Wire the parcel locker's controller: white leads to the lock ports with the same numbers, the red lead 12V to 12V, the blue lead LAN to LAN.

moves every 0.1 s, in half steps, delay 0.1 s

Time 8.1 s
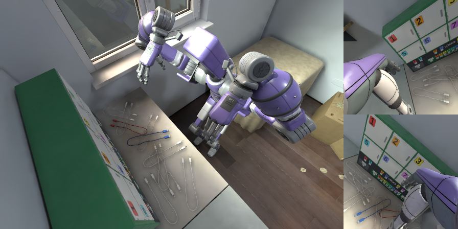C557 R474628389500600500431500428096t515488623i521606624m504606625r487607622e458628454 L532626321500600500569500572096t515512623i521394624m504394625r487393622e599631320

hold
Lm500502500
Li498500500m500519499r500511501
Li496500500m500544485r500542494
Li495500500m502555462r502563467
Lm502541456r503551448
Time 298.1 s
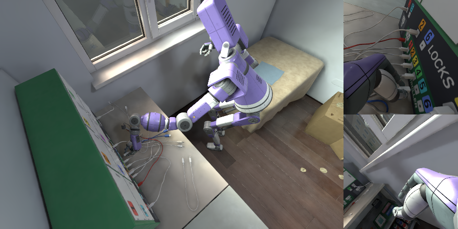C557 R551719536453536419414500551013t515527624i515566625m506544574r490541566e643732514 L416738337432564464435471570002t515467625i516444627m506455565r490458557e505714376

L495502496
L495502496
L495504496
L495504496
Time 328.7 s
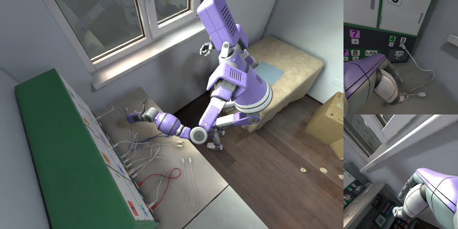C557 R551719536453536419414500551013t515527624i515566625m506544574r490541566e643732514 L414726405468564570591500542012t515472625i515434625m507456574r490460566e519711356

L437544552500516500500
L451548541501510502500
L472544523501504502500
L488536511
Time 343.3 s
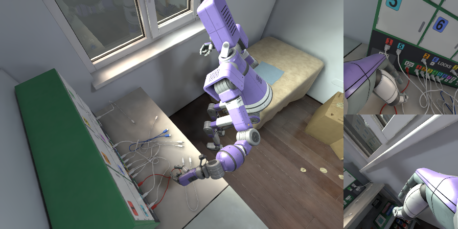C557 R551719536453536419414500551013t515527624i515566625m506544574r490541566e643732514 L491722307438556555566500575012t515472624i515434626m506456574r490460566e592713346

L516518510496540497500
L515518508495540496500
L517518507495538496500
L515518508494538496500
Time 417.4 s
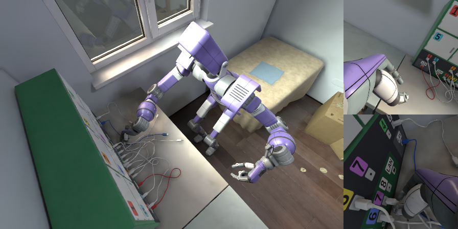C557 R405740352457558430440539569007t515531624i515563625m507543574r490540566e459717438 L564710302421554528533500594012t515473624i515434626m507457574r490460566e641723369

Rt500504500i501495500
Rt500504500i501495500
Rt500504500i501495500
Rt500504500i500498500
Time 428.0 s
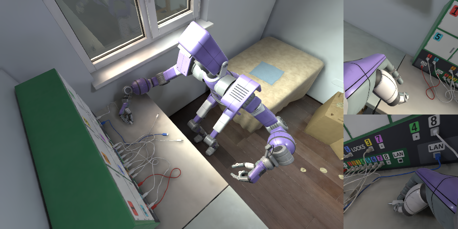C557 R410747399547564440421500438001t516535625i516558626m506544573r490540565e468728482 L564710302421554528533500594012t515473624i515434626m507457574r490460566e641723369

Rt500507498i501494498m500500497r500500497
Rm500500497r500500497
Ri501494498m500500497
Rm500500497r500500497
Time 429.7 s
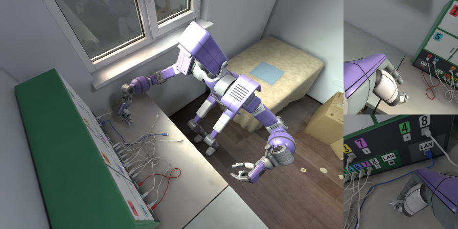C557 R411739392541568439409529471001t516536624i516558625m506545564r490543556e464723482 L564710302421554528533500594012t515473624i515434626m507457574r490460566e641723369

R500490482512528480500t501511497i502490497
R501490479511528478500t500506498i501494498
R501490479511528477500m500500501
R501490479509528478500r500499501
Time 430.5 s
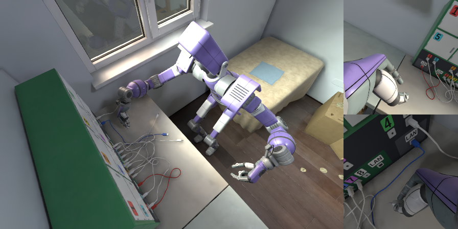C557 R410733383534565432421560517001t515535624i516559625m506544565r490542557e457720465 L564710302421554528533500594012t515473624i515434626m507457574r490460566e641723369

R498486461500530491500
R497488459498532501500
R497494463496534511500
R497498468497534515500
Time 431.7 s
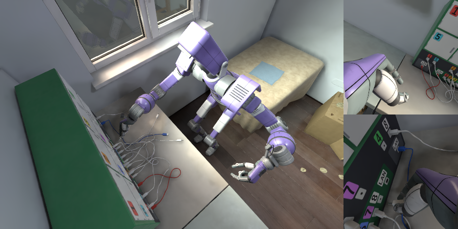C557 R404735364467562429440545567001t516535624i516559625m506544565r490542558e463725443 L564710302421554528533500594012t515473624i515434626m507457574r490460566e641723369

R488522481504526512500
R488518486502518508500t500507498
R488518490502510504500
R493512495
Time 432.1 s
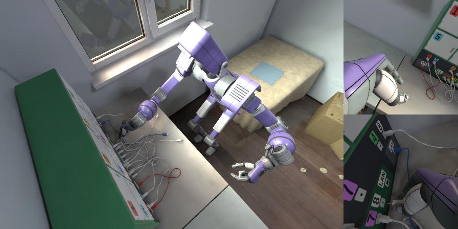C557 R401739361453561436448540576001t516535624i516559625m506544565r490542558e465724437 L564710302421554528533500594012t515473624i515434626m507457574r490460566e641723369

hold
R500500500
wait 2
R496498497498504501500
R495498494496506502500
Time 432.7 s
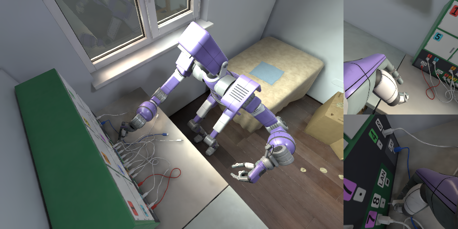C557 R400739360452561436449540576001t516535624i516559625m506544565r490542558e465724436 L564710302421554528533500594012t515473624i515434626m507457574r490460566e641723369

R494496492494508501500
R494496492494508501500
R495498494
R495500496
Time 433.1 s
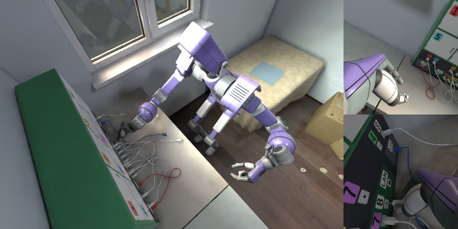C557 R399739359449558436452542577001t516535624i516559625m506544565r490542558e466724434 L564710302421554528533500594012t515473624i515434626m507457574r490460566e641723369

R495502498
R495502498
R496504497
R495504496
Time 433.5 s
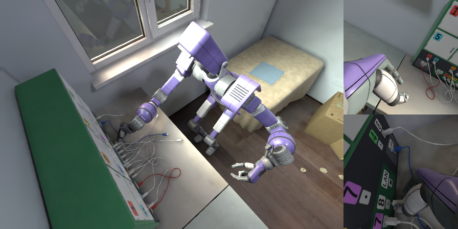C557 R398739358449558436452542577001t516535624i516559625m506544565r490542558e466723433 L564710302421554528533500594012t515473624i515434626m507457574r490460566e641723369

R495502496
R494498496
hold
Ri501492498
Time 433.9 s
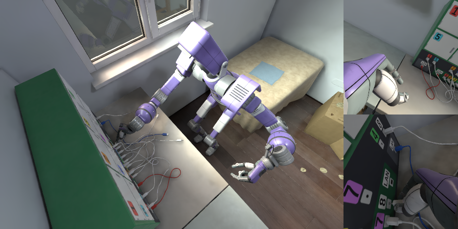C557 R397739358449558437452542577001t515536624i516559625m506544565r490542558e466723432 L564710302421554528533500594012t515473624i515434626m507457574r490460566e641723369

Rt501509497i502491497m500500499r500500499
Rt501510497i502489497m500501499
Rt501514496i502485495
R497498495t503523491i504476490
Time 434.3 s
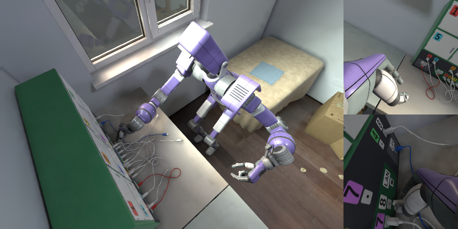C557 R397739358449558437452542577001t515536624i516559626m506545564r490542557e466722432 L564710302421554528533500594012t515473624i515434626m507457574r490460566e641723369

R496498493t504532484i506468483
R495498491t505532484i507468483r500501499
R493498490m500500499
R492498488t505531485
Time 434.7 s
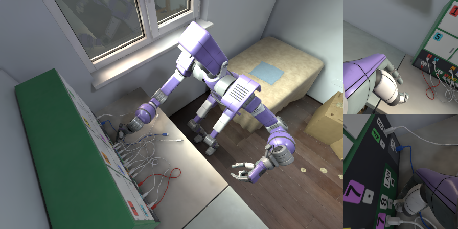C557 R396739357449558437452542577000t514538623i516559626m506545564r490543556e465722431 L564710302421554528533500594012t515473624i515434626m507457574r490460566e641723369

R494500488i507467483
R494500488
R493498486
R492498484
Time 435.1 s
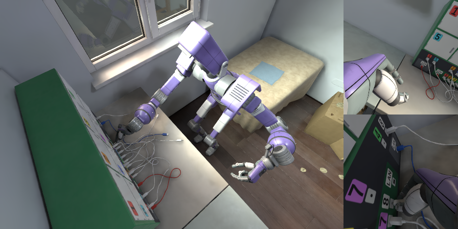C557 R396739356449559437453542577000t513538623i516559626m507545563r490543556e465721430 L564710302421554528533500594012t515473624i515434626m507457574r490460566e641723369

R492498484
R490498485
hold
hold
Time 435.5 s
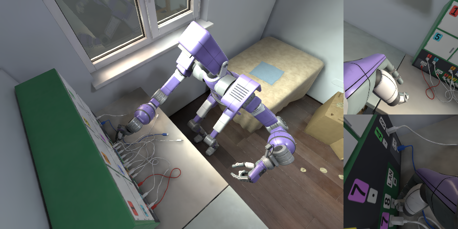C557 R395739356449559437453542578000t511539623i516559626m507545563r490543556e465720429 L564710303421554528533500594012t515473624i515434626m507457574r490460566e641723369

hold
R496498488t508533483i508463480
R496496488i508463479
R494496483i508462479
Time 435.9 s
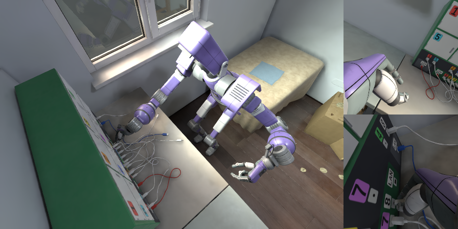C557 R395739356449559437453542578000t511540623i516560626m507545563r490543556e465720429 L564710302421554528533500594012t515473624i515434626m507457574r490460566e641723369

R493494477t508533483
R493496477
R492498479
hold
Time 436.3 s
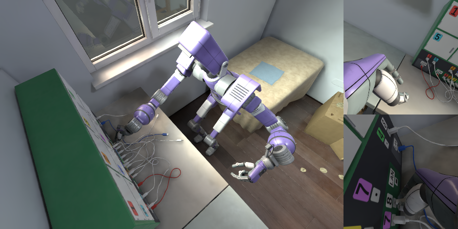C557 R395738355449559438453541578000t510542622i515562626m507545563r490543556e465719428 L564710303421554528533500594012t515473624i515434626m507457574r490460566e641723369

hold
R494500492
R495502503t509522490i506468485m500500502r500499502e493500513
Rt507504498i503486495m500499507r500499505
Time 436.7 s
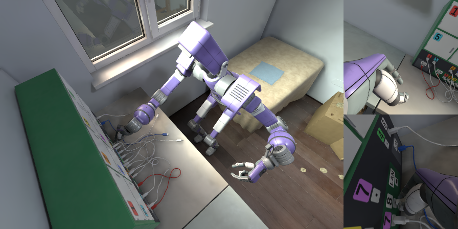C557 R395738355449559437452542577000t509541622i516561626m507545563r490543557e465720429 L564710302421554528533500594012t515473624i515434626m507457574r490460566e641723369

R496502500t506492502i500500499m500499506r500496507
Rt505491502i499502500m500499508r500498508
Rt506491502i499502500r500499506
R499500498500500500500t502495501
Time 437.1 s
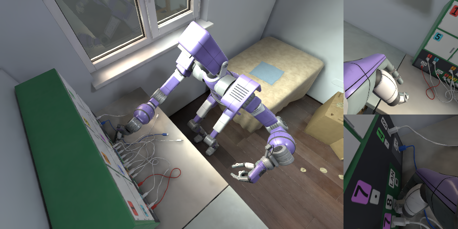C557 R394738355449558437452542577004t515533624i515562626m507543571r490540565e464720430 L564710302421554528533500594012t515473624i515434626m507457574r490460566e641723369

Rt500499500m500500502r500500501
hold
hold
R511504508501492502500
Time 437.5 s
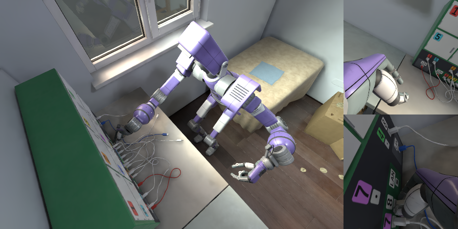C557 R394738355449558437452542577007t515531625i515563626m507543574r490540566e464719430 L564710302421554528533500594012t515473624i515434626m507457574r490460566e641723369

R520508517502484504500
R524510521503478505500
R522506518503480505500
R514504511501486502500
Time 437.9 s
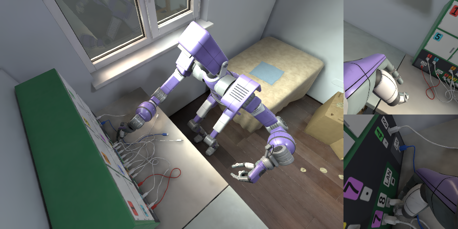C557 R399740359456558431441539571007t515531625i515563626m507543574r490540566e465725439 L564710302421554528533500594012t515473624i515434626m507457574r490460566e641723369

R505502504
hold
hold
Rt500506500i501494500
hold
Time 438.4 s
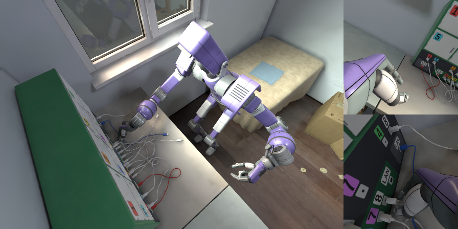C557 R399740359458558430439539569007t515531625i515563626m507543574r490540566e465725440 L564710302421554528533500594012t515473624i515434626m507457574r490460566e641723369

Rt500506500i501493500
Rt500505500i500498500
Rt500505500
Rt500502499i500498499
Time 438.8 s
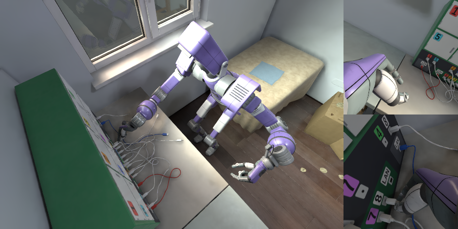C557 R399740359457558430439539569000t515538625i516558626m507543574r490540566e465725440 L564710302421554528533500594012t515473624i515434626m507457574r490460566e641723369

Rt501508497i502488497m500500499r500500499
Rt501508497i502487497m500500498r500500498
Rt501509497i502487496m500500497r500500497
Rt501510496i502487495m500500497r500500497
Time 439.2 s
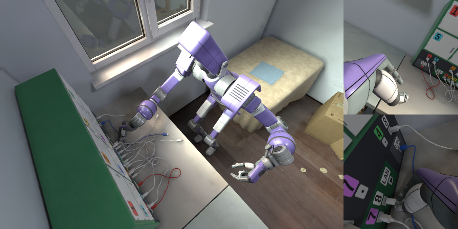C557 R399740360457558430440539569000t515539624i516556626m507543573r490540565e465725440 L564710302421554528533500594012t515473624i515434626m507457574r490460566e641723369

Rt501512496i503486495m500500497
Rt501513496i503485495m500500497r500501498
Rt501514495i503484494m500500497r500500497
R498500496t501515495i502482493m500500497r500500497
R495500494t501517494i502481492r500501497
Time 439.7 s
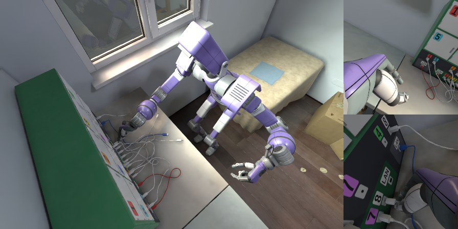C557 R400740360457558430440539569000t516539624i517555626m507543568r490540561e465725440 L564710302421554528533500594012t515473624i515434626m507457574r490460566e641723369

R494498492t501518493i503481492m500501498
R493498490t502519493i504480492
R491498487t502520492i504479491
R490498485t502521492i504477490
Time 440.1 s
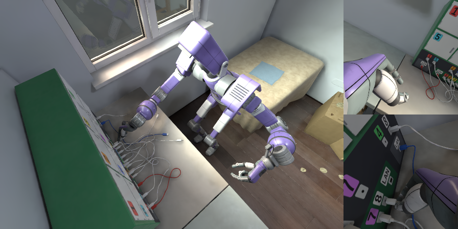C557 R399740359457558431440539570000t514539624i516555626m507544566r490542559e465725439 L564710302421554528533500594012t515473624i515434626m507457574r490460566e641723369

R488498481t503522491i505476489
R486496480i505475489
R486496480t504523490i505474488
Rt504525489i505473487
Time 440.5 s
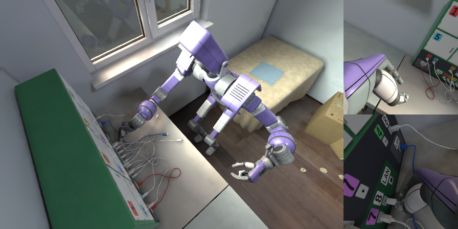C557 R399740359457558431440539570000t514540624i516555626m507544566r490542559e465724438 L564710303421554528533500594012t515473624i515434626m507457574r490460566e641723369

Ri506472486
Rt504527488i506471486m500500499r500501499
Rt504528487i506470485
hold
Rt505530485i507468483m500500499r500500499
R492500488t504526488i506472486m499500500r500499500
R495500496t503513494i503485493m500499503r500499503
R497500499t501497499i500501498m500499504r500499505
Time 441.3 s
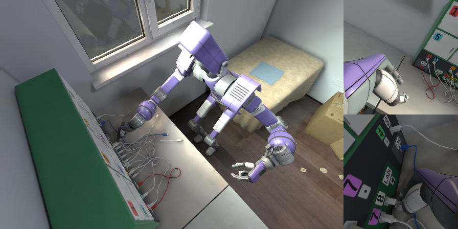C557 R398740359457558431440539570000t514539624i516555626m506544565r490542558e465724438 L564710302421554528533500594012t515473624i515434626m507457574r490460566e641723369

Rt500492500i499507499m500499508r500499506
Rt500492501i499508500r500499505
Rt500493501i499508501m500500505r500499504
Rt500498500
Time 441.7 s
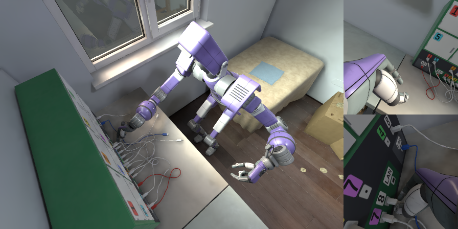C557 R398740358457558430439539569007t515531624i515562625m506543573r490540565e465724439 L564710302421554528533500594012t515473624i515434626m507457574r490460566e641723369

Ri500501500
Ri500499500
hold
Ri500499500
R503498505t500497501i499503500
R509490513
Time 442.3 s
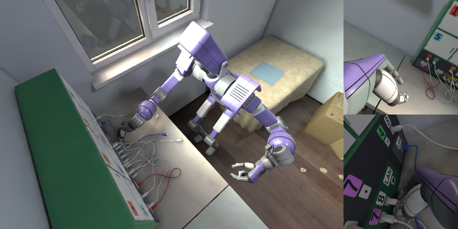C557 R398740358457558430439539569007t515531624i515563626m507543574r490540566e465725439 L564710302421554528533500594012t515473624i515434626m507457574r490460566e641723369

R518478527502492499500i500503500e490504534
R525468537504484498500i500501500e485502550
R532464542505476497500e485500559
R538464539506468495500e486496561
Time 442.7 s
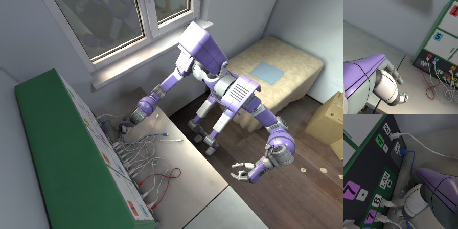C557 R403735364463559428435539565011t515528625i515566626m507543574r490540566e463725445 L564710302421554528533500594012t515473624i515434626m507457574r490460566e641723369

R540464536506464495500e485492559
R540468531507462496500
R541472528509462495500
R543476523509462495500
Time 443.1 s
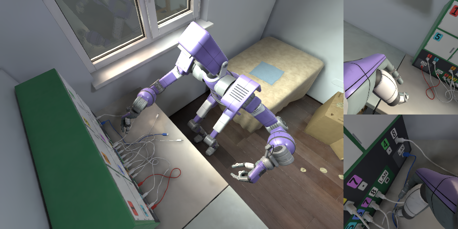C557 R412728372484564424421538548011t515528625i515566626m507543574r490540566e460724457 L564710302421554528533500594012t515473624i515434626m507457574r490460566e641723369

R545482518510464497500
R546486515508464498500
R548490511508462498500
R549492509508464498500
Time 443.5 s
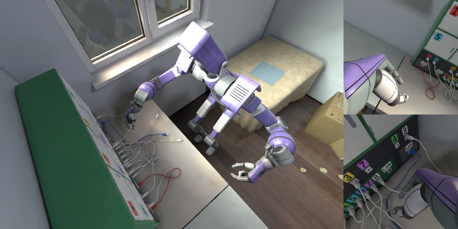C557 R423724375505568427411537528011t515528625i515566626m507543574r490540566e459722465 L564710302421554528533500594012t515473624i515434626m507457574r490460566e641723369

R550496506509464500500
R554500504509464500500e494488519
R557502502509462500500
R563504500509462500500
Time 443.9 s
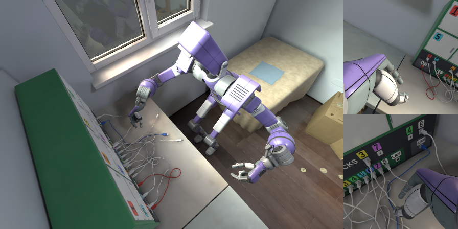C557 R434724377523573436407535506011t515528625i515566626m507543574r490540566e458720470 L564710302421554528533500594012t515473624i515434626m507457574r490460566e641723369

R567510495510464502500
R574516491508464503500
R563514491502466504500
R541512493496464505500
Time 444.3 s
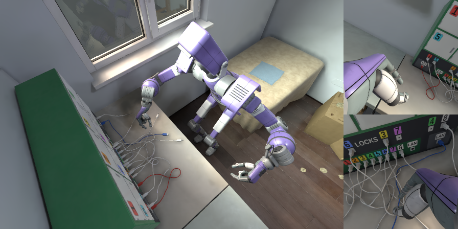C557 R450727376537577448407534484011t515528625i515566626m507543574r490540566e458720470 L564710302421554528533500594012t515473624i515434626m507457574r490460566e641723369

R518508495492464506500
R509506495489466505500
R506506495487466505500
R506506495488466504500
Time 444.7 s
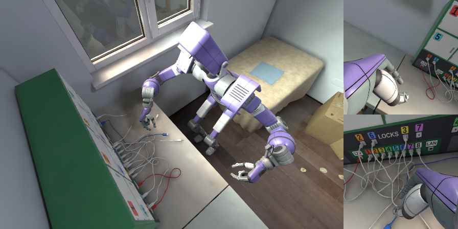C557 R454728375548576455415527456011t515528625i515566626m507543574r490540566e459721475 L564710302421554528533500594012t515473624i515434626m507457574r490460566e641723369

R506506495488464504500
R506506495488464504500
R504508495487464502500
R504508495487466502500
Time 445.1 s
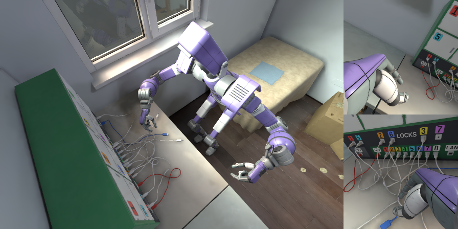C557 R456730375557573463429521433011t515528625i515566626m507543574r490540566e460721477 L564710302421554528533500594012t515473624i515434626m507457574r490460566e641723369

R504508495487466502500
R505508493487464500500
R504508494487464500500
R504510495488464499500
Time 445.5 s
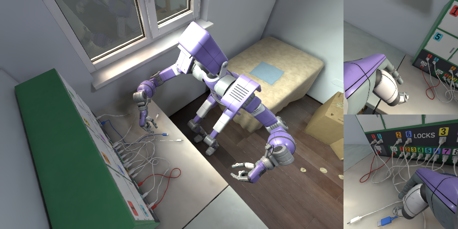C557 R457731374565570472449513415011t515528625i515566626m507543574r490540566e460722475 L564710302421554528533500594012t515473624i515434626m507457574r490460566e641723369

R504510495488464499500
R504512494489464496500
R504512494489466496500
R504512495489466496500
